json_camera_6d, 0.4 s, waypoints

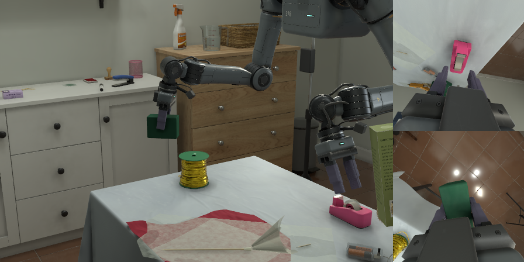R -122 -27 1853, -17 94 30, 17 -28 95, 52. L 384 141 1298, 26 96 -15, 85 -15 51, 49. Base. Camera 1333, -1 -96 -28
{"right": {"position": [-0.122, -0.027, 1.853], "rotation": [-0.972, -0.210, 0.108, 0.165, -0.276, 0.947], "gripper": 0.052}, "left": {"position": [0.384, 0.141, 1.298], "rotation": [-0.462, 0.256, 0.849, 0.849, -0.150, 0.507], "gripper": 0.049}, "base": [0.000, 0.000, 0.000]}

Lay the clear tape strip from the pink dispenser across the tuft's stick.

{"right": {"position": [-0.122, -0.027, 1.853], "rotation": [-0.972, -0.203, 0.116, 0.170, -0.273, 0.947], "gripper": 0.050}, "left": {"position": [0.382, 0.160, 1.304], "rotation": [-0.457, 0.255, 0.852, 0.852, -0.148, 0.501], "gripper": 0.030}, "base": [0.000, 0.000, 0.000]}
